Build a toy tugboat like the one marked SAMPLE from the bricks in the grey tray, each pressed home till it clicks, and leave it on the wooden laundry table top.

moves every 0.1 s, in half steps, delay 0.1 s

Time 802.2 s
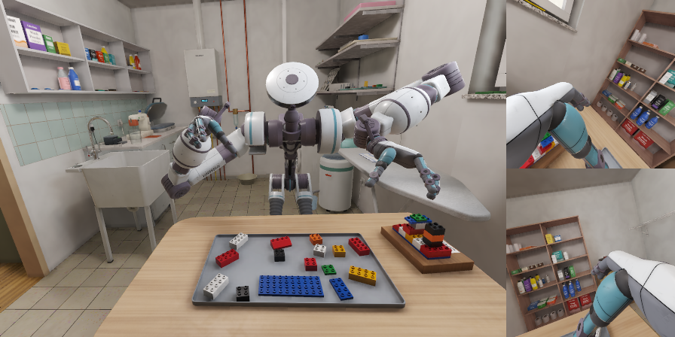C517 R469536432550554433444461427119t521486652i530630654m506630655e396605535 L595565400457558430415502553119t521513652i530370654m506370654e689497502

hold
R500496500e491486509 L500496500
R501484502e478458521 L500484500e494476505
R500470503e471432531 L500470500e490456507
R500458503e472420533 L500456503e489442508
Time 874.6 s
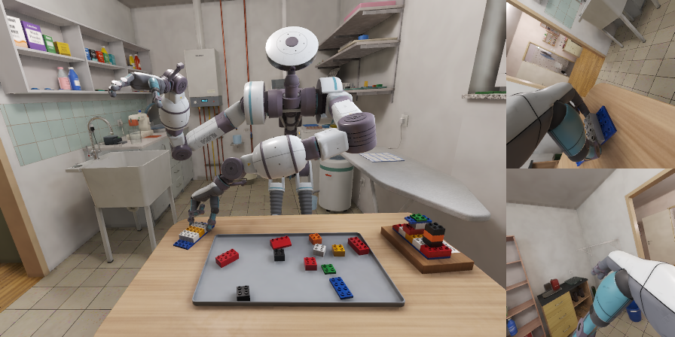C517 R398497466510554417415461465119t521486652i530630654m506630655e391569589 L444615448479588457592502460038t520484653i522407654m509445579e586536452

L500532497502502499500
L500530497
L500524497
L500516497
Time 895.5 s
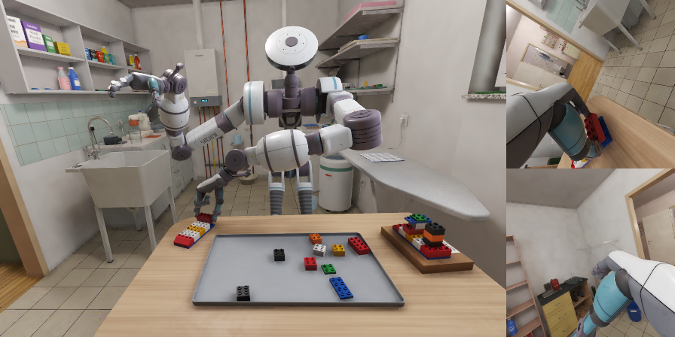C517 R398498465510554417415461465119t521486652i530630654m506630655e391569589 L448611457480590461591502458038t522483653i521406654m509444578e590534451

L498514497
L498512497
L499506498
L500504500
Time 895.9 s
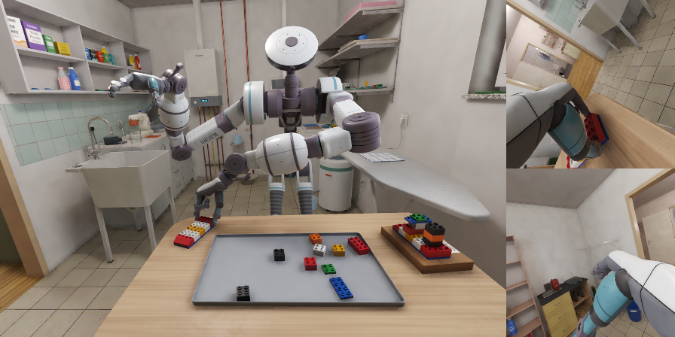C517 R398498465510554417415461465119t521486652i530630654m506630655e391569589 L448614456480590461591502458038t522483653i521406654m509444578e590536452

L500504500
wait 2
L500508500498500501500
L500514500
L500520500
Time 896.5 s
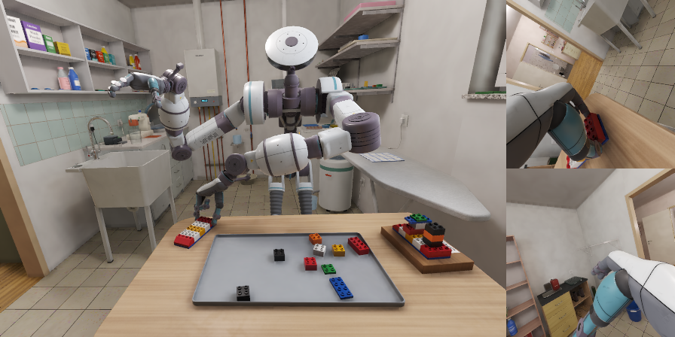C517 R398498465510554417415461465119t521486652i530630654m506630655e391569589 L448614456480590460591502458038t521483653i521406654m509444578e590536452

L500524500e496506501
L499528498
L500530497
L500530497
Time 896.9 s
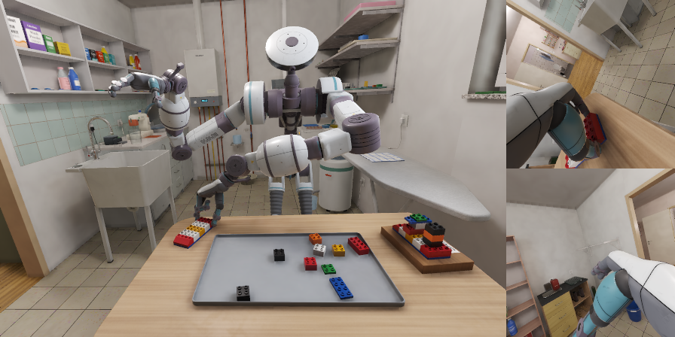C517 R398497466510554417415461465119t521486652i530630654m506630655e391569589 L448615456479589460591503459038t519483653i521406654m509444578e590537452

L500530497
hold
hold
L502524496
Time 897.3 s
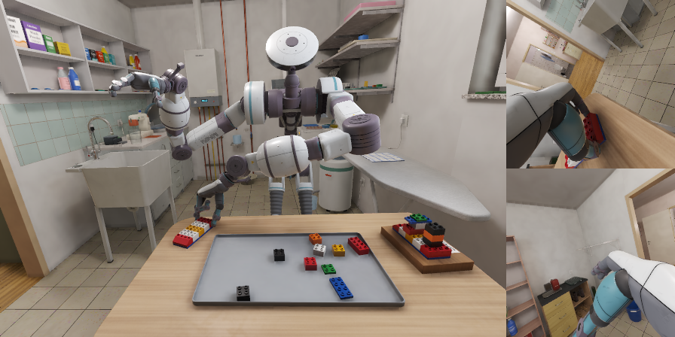C517 R399497466510554417415461465119t521486652i530630654m506630655e391569589 L448615456479589460591503459037t518482653i521405654m509444578e590537452

L502516496
L500510497
L500506497
L500506497
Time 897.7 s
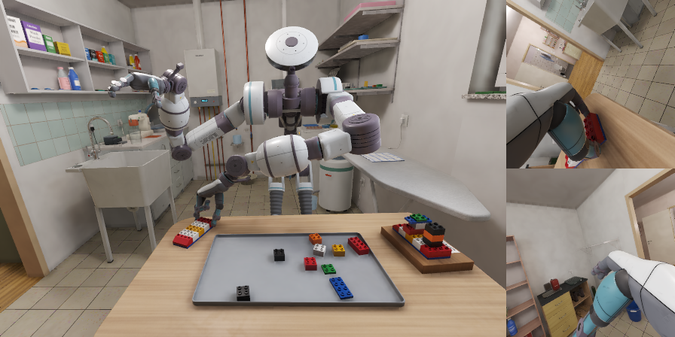C517 R398498466510554417415461465119t521486652i530630654m506630655e391569589 L448615456479589460591503459038t519482653i521405654m509444578e590537452

Lt504466493
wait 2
L500504500t503474496i504526495
L500500500t501491499i501509499
Lt500501500i500499500
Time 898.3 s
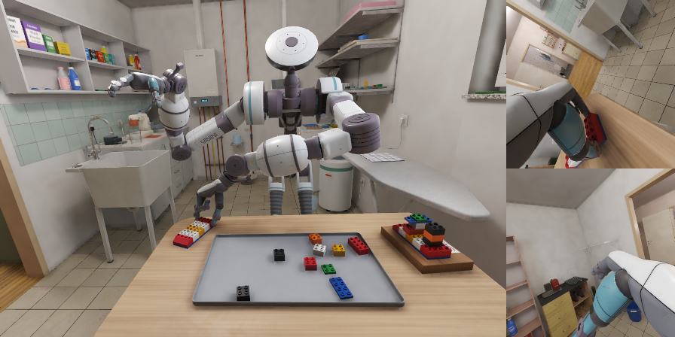C517 R398497466510554417415461465119t521486652i530630654m506630655e391569589 L448615456479589460591503458038t519483653i521405654m509444578e590536452

L500498500
L500494500
L500484500t500501500i500499500
L500470500t500502500i500498500
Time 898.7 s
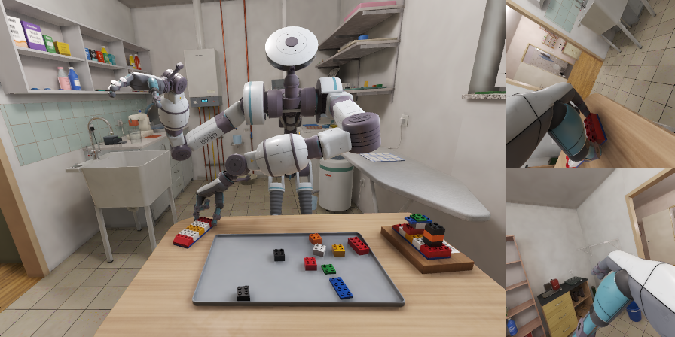C517 R398498465510554417415461465119t521486652i530630654m506630655e391569589 L448614456479589460591502458041t519485653i521403654m509444578e590536452

L502456499t500505500i500493500m500501504
L514450495500496500500t501507500i500490500m500502509
L527450490500490500500t501509500i500489500m500502509
L544456485500482500500t501508500i500491500m500500509e541480495
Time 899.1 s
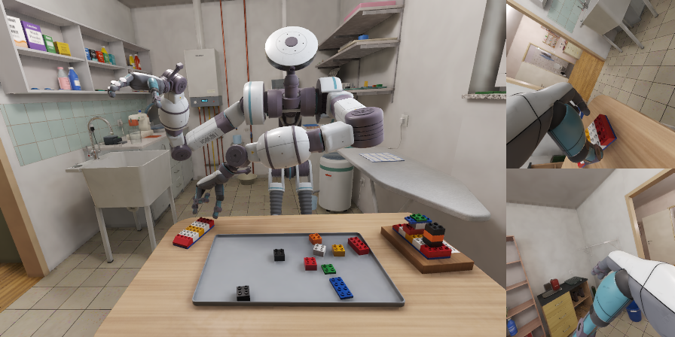C517 R398498465510554417415461465119t521486652i530630654m506630655e391569589 L450605455480589460592502460051t520491653i521394655m509446585e592531451

L557466480502474499500t501505500
L562476477502468499500t501502500m500500504
L566486475500464500500
L567492473500464500500
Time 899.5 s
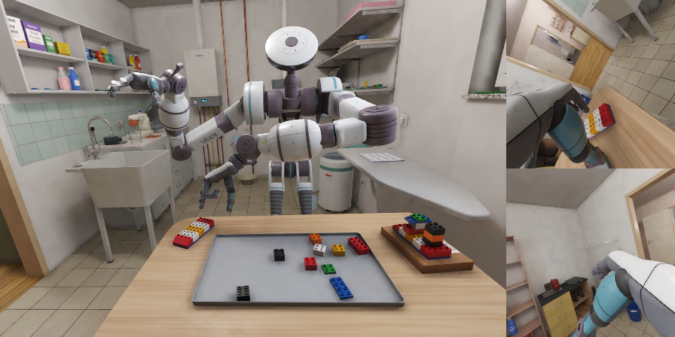C517 R398498465510554417415461465119t521486652i530630654m506630655e391569589 L462598451489590457598502479060t521497653i521388655m509446592e602530450

L568496475500462500500
L568500475502462499500e544514505
L567502473500462497500
L568502471499462498500
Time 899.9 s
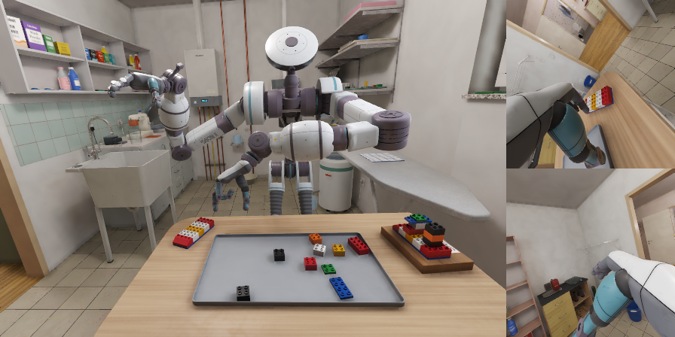C517 R398498465510554417415461465119t521486652i530630654m506630655e391569589 L477597445500590457600503506060t521497653i521387655m509446592e613535452

L568502475500462500500
L568504475500462500500e536512509
L567502473502462499500
L567502473500462497500
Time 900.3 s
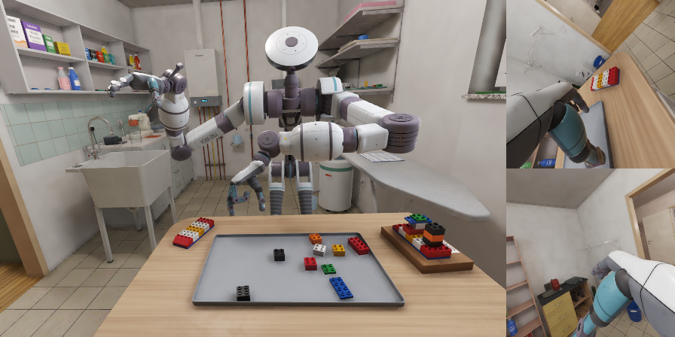C517 R398497465510554417415461465119t521486652i530630654m506630655e391569589 L492597440512590458594503533060t521497653i521387655m509446592e622538453

L569504472499462498500
L569504472500462500500e529506509
L569504472502462499500
L568502471502462499500
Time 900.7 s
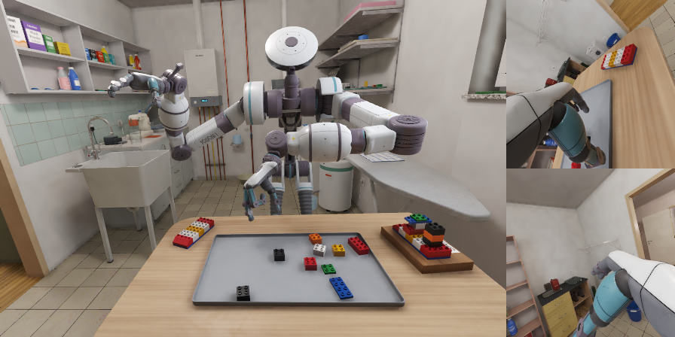C517 R398498465510554417415461465119t521486652i530630654m506630655e391569589 L507598434522591464582503558060t521497653i521387655m509446592e629540455

L569504472499462498500
L568502471499462498500e523502508
L569502472500462500500e523500508
L570502471502462499500e523502508
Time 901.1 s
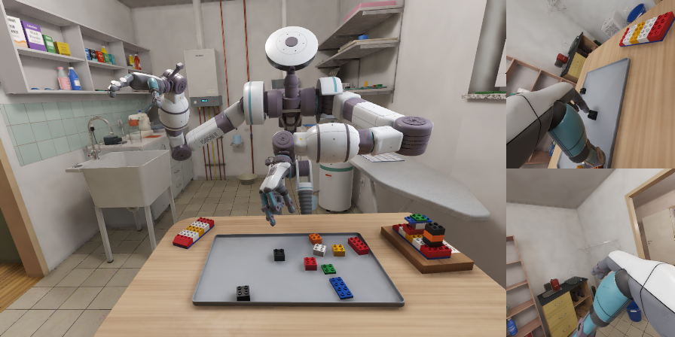C517 R398497465510554417415461465119t521486652i530630654m506630655e391569589 L522598429531591472563503578060t521497653i521387655m509446592e635542457

L569506472502462499500e521506509
L569502469499462498500e521504509
L569502469499462498500e521504509
L570504471500462500500e521506509
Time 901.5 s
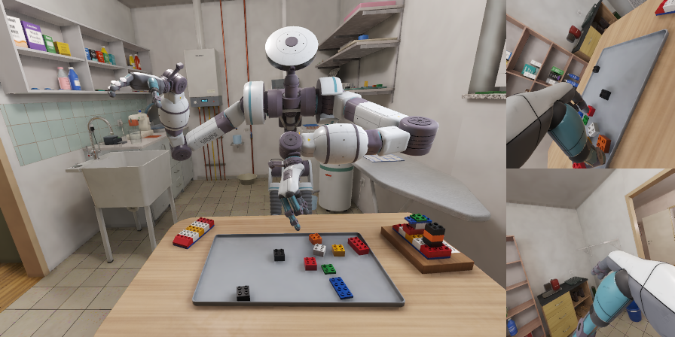C517 R398498465510554417415461465119t521486652i530630654m506630655e391569589 L537599423537591482539502592060t521497653i521387655m509446592e641542460

L569502469500462500500e521504509
L570502471500462500500e520504510
L570502471500462500500e521504512
L570504471502462499500e523504511
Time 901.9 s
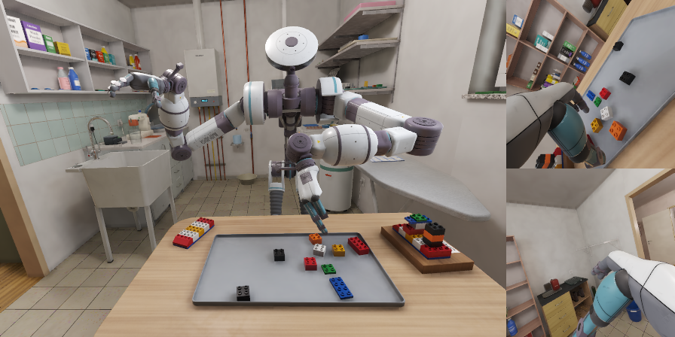C517 R398497465510554417415461465119t521486652i530630654m506630655e391569589 L552599418540591493512502599060t521497653i521387655m509446592e647543462

L571504468500464500500e523502511
L572504470499470498500
L569504472499478498500
L560504476500486500500
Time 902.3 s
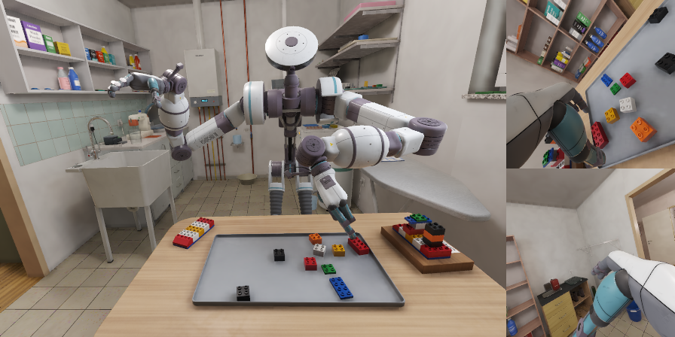C517 R398498465510554417415461465119t521486652i530630654m506630655e391569589 L567600412541591503488502599060t521497653i521387655m509446592e652544465

L547504483500492500500
L532506489
L517506493
L506504498
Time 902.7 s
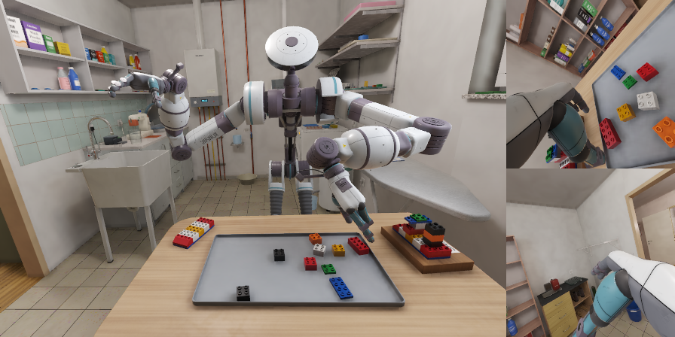C517 R398498465510554417415461465119t521486652i530630654m506630655e391569589 L576601409540591505483502599060t521497653i521387655m509446592e658544468

hold
hold
L500500500
L500502500t500498500i500502500
L500510500t500495500i500505500e499496498
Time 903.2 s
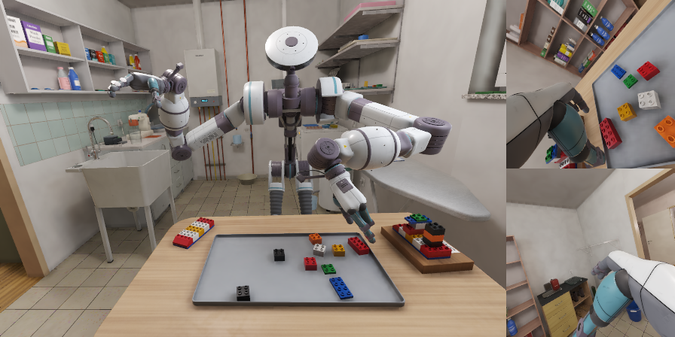C517 R398498465510554417415461465119t521486652i530630654m506630655e391569589 L577601409540591505483502599060t521497653i521388655m509446592e659544468

L500520503
L501536504502498499500t500495500i500505500
L501550504t500496500i500505500
L500550500t500496500i500505500
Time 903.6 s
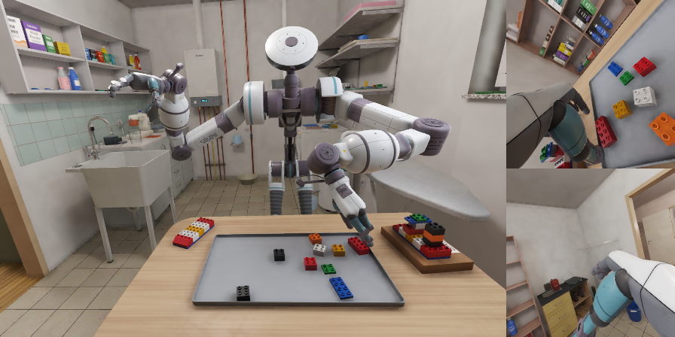C517 R398498465510554417415461465119t521486652i530630654m506630655e391569589 L577607409541591506482501598051t522492653i521394655m509446592e658545468

L500542500t500496500i500505500
L500528500t500496500i500505500
L500516500t500496500i500505500
L500508500t500496500i500505500
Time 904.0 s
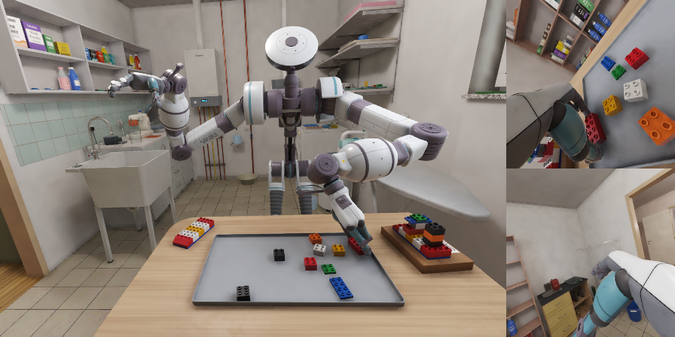C517 R398498465510554417415461465119t521486652i530630654m506630655e391569589 L577615409541591506482501598043t522487653i521400655m509446592e657550469

Lt500496500i500505500
Lt500496500i500501500
Lt500494500i501506500
Lt501482498i503518497m500500497
Lt502470495i504530494m500501496
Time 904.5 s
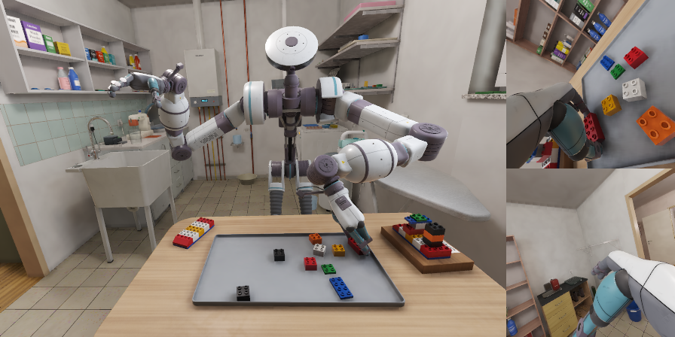C517 R398498465510554417415461465119t521486652i530630654m506630655e391569589 L577615409541591506482501598038t521483653i521404655m509446592e657550470

L500500500t502467493i504532492m500500496e500492497
L500492500t503466493i505534492m500500496
L500482500m500500496
L496468501m500500496
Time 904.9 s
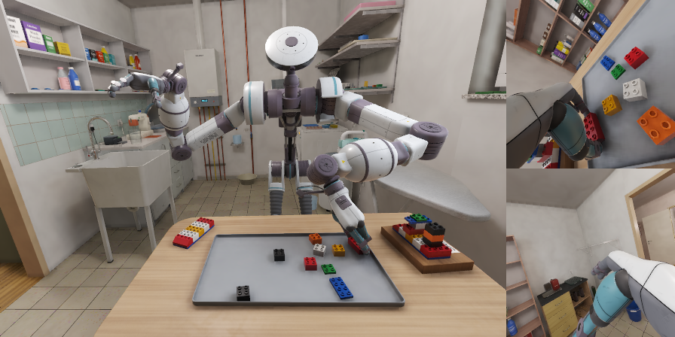C517 R398498465510554417415461465119t521486652i530630654m506630655e391569589 L577614409541591506482501598036t522482653i521405654m509446587e657549469

L490456503500504500500m500500496
L473452507500510500500
L458456511500516500500m500500496e484478485
L441464514500524500500e477480482
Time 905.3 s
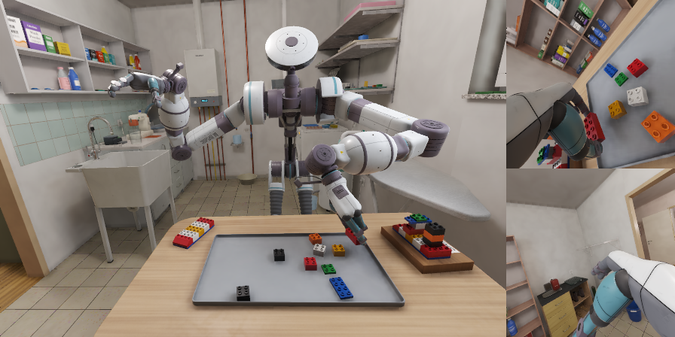C517 R398497465510554417415461465119t521486652i530630654m506630655e391569589 L573606410541591504487502599036t522482653i522405654m509446582e657547468

L432472515500530500500e474484482
L429484517502534499500m500498499e475490483
L427490519500536500500e475492486
L427492519500538500500e476494488
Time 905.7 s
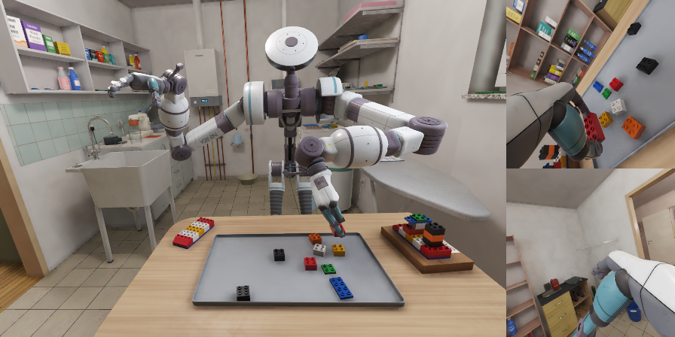C517 R398498465510554417415461465119t521486652i530630654m506630655e391569589 L559601413542591495509501600037t522482653i522405654m509445579e652543464

L425496520500538500500e476496488
L425502520501538502500e476498488
L427500519501538502500e477498489
L427502519501538502500e476498490
